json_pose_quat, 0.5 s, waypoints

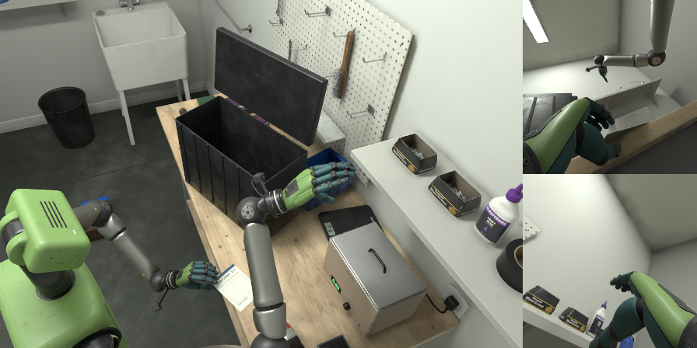R 678 -230 1431, 83 -52 -21, 18 -11 98, 96, tips 15 -13 123, 21 106 124, 4 106 125, -12 107 121, -28 104 102. L 431 4 903, 66 -74 -14, -9 11 -99, 32, tips 15 -23 124, 21 -70 126, 4 -70 126, -13 -71 121, -28 -73 109. Camera 110 -617 2126, 45 54 -71, 78 -63 2
{"right": {"position": [0.678, -0.230, 1.431], "rotation": [0.551, 0.681, 0.375, 0.304], "gripper": 0.096, "thumb": [0.015, -0.013, 0.123], "index": [0.021, 0.106, 0.124], "middle": [0.004, 0.106, 0.125], "ring": [-0.012, 0.107, 0.121], "little": [-0.028, 0.104, 0.102]}, "left": {"position": [0.431, 0.004, 0.903], "rotation": [0.237, -0.268, 0.706, -0.612], "gripper": 0.032, "thumb": [0.015, -0.023, 0.124], "index": [0.021, -0.070, 0.126], "middle": [0.004, -0.070, 0.126], "ring": [-0.013, -0.071, 0.121], "little": [-0.028, -0.073, 0.109]}}

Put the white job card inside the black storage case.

{"right": {"index": [0.021, 0.106, 0.123], "middle": [0.004, 0.107, 0.125], "ring": [-0.013, 0.108, 0.121], "little": [-0.028, 0.105, 0.102]}, "left": {"position": [0.435, 0.000, 0.902], "rotation": [0.237, -0.269, 0.706, -0.611], "index": [0.021, -0.069, 0.126], "middle": [0.004, -0.069, 0.126], "little": [-0.028, -0.072, 0.109]}}
